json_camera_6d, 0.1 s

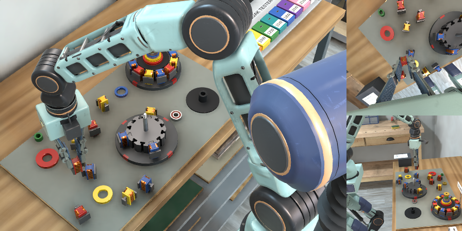R -228 95 1193, -1 63 77, 86 -39 32, 19. Base. Camera 1106, 0 -64 -77
{"arm": {"position": [-0.228, 0.095, 1.193], "rotation": [-0.503, -0.671, 0.545, 0.864, -0.385, 0.323], "gripper": 0.019}, "base": [0.000, 0.000, 0.000]}

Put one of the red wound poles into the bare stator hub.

{"arm": {"position": [-0.197, 0.055, 1.216], "rotation": [-0.199, -0.756, 0.624, 0.980, -0.152, 0.128], "gripper": 0.000}, "base": [0.000, 0.000, 0.000]}
